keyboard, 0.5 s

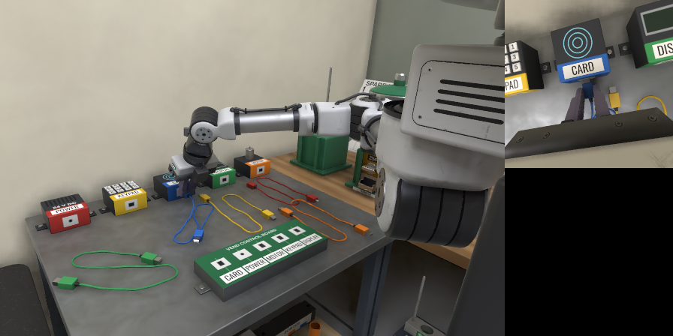R -162 400 857, -28 89 35, 78 0 62, 18. Base. Camera 1286, 1 36 93, 100 -3 0

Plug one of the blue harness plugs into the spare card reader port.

> a9 f2 w10 i2 e1 j1 x17
